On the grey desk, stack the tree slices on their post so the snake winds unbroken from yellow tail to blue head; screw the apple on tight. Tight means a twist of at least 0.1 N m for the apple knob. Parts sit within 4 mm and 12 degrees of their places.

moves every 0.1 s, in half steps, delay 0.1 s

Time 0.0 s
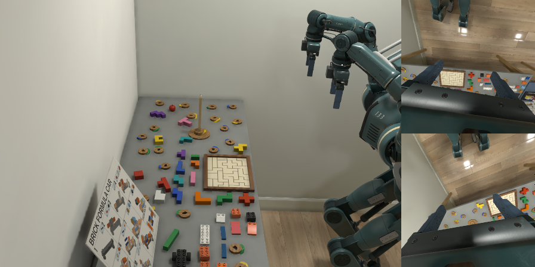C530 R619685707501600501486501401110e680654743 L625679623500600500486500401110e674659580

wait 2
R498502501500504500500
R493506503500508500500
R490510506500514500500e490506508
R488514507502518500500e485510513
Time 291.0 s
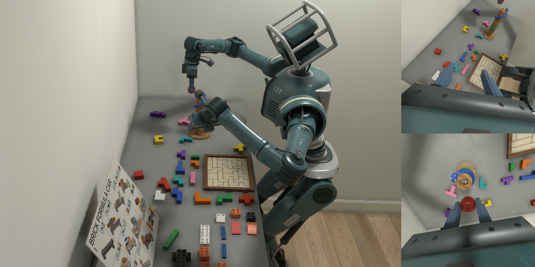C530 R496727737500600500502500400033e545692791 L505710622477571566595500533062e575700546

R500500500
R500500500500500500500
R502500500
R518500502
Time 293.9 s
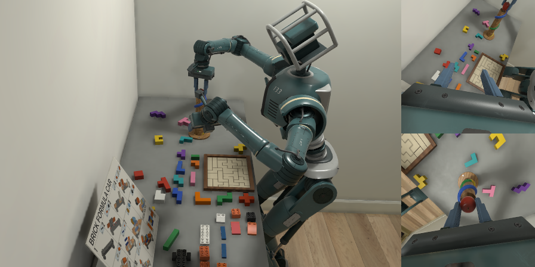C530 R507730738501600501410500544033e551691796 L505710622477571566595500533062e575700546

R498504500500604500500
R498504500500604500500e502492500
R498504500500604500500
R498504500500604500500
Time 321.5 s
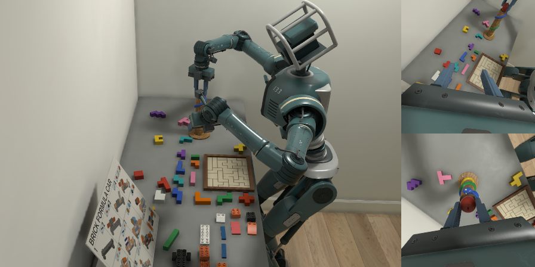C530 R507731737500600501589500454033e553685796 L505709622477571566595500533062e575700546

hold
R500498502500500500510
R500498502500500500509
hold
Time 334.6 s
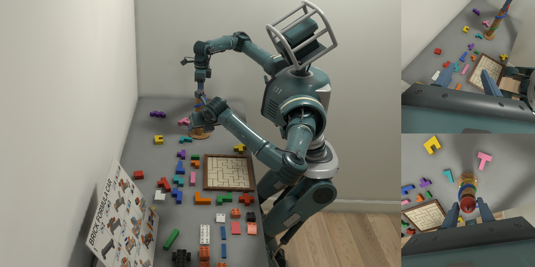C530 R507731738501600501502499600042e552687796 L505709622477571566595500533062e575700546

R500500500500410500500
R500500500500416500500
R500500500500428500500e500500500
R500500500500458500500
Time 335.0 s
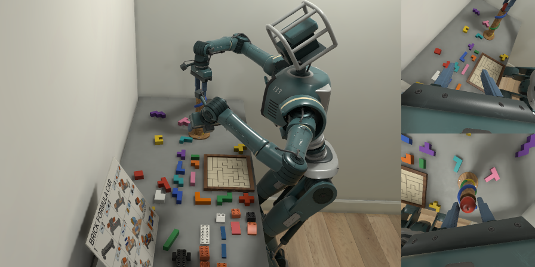C530 R507731738501600501440500580042e552689796 L505710622477571566595500533062e575700546

hold
hold
R500500500500500500486
hold
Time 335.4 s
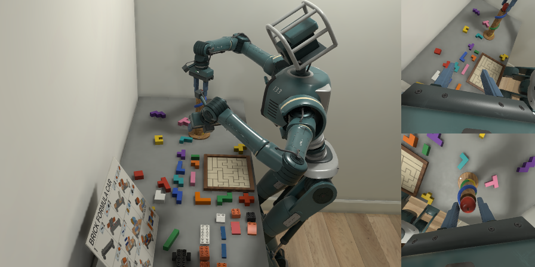C530 R507731738501600501426500567042e552688796 L505710622477571566595500533062e575700546

hold
hold
hold
hold
R500500500500530500500
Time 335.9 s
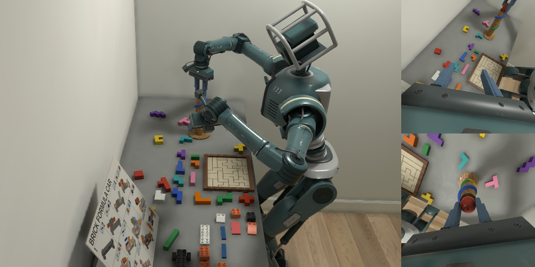C530 R507731738501600501426500567033e552688796 L505710622477571566595500533062e575700546

R500500500500560500500
R500500500500578500500
R500500500500588500500
R500500500500592500500e504490501
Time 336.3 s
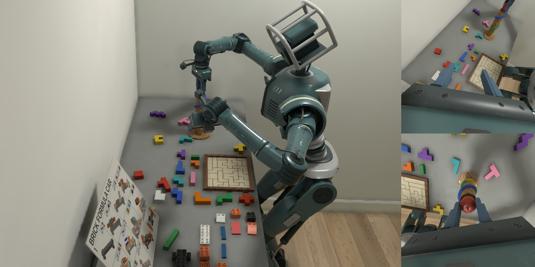C530 R507731738501600500464500593033e552688796 L505710622477571566595500533062e575700546

R500500500500592500500
R500500500500594500500
R500500500500592500500
R500500500502584500500
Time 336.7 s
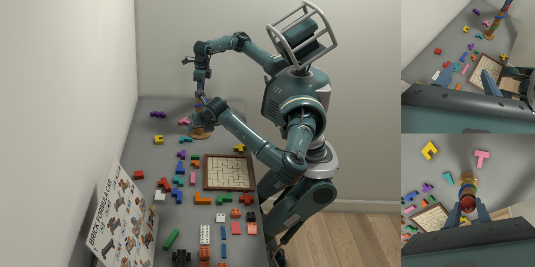C530 R507731738501600500532500595033e552687796 L505710622477571566595500533062e575700546

R500500500502570500500
R500500500500540500500
R500500500500514500500
hold
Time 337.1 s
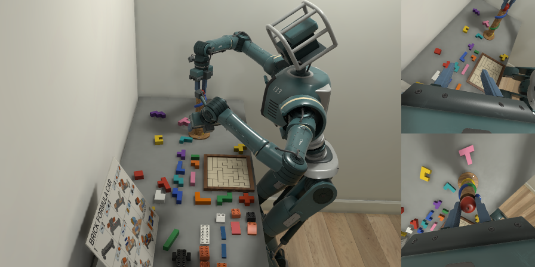C530 R507731738501600501566499575033e553686796 L505710622477571566595500533062e575700546

hold
R498500500500502500522
hold
hold
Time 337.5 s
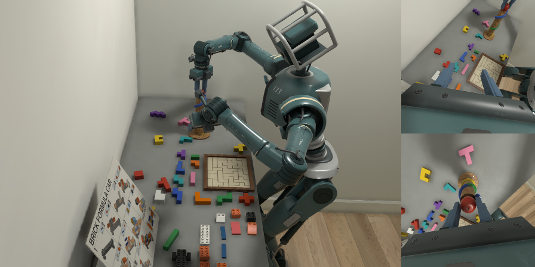C530 R506731738500600501567499574040e552686796 L505710622477571566595500533062e575700546

hold
hold
hold
R502496500
R502480500
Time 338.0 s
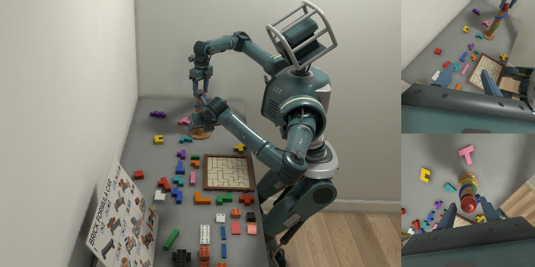C530 R506731738501600501568499574055e552686796 L505710622477571566595500533062e575700546

R505462503e504482499
R516444512e514474503
R530434521
R544438531
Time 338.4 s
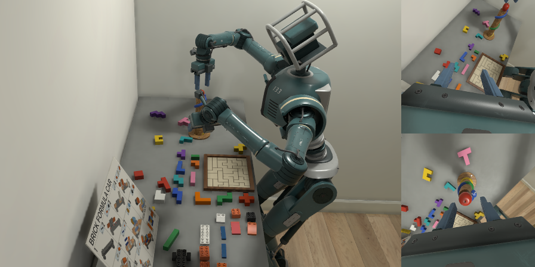C530 R509721739500600501568499574055e554683796 L505710622477571566595500533062e575700546

R553450539
R549466536
R537480525
R520490513
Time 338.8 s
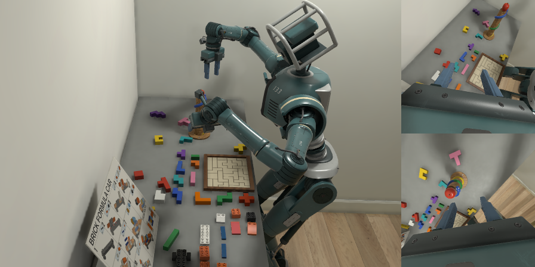C530 R519712747500600500568500574055e563682801 L505709622477571566595500533062e575700546

hold
hold
hold
hold
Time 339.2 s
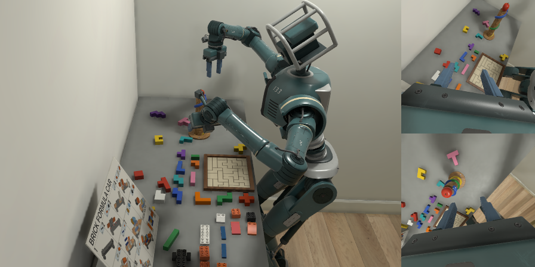C530 R521711748500600501568499574055e565682803 L505710622477571566595500533062e575700546

hold
hold
hold
hold
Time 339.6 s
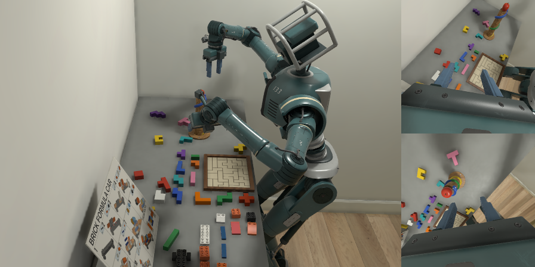C530 R521711748501600501568499574055e565682802 L505710622477571566595500533062e575700546

hold
hold
hold
hold
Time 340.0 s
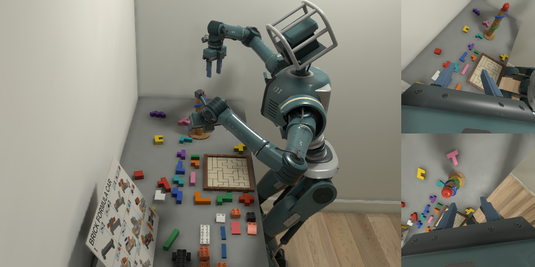C530 R521711748501600501568499574055e565682802 L505710622477571566595500533062e575700546

done
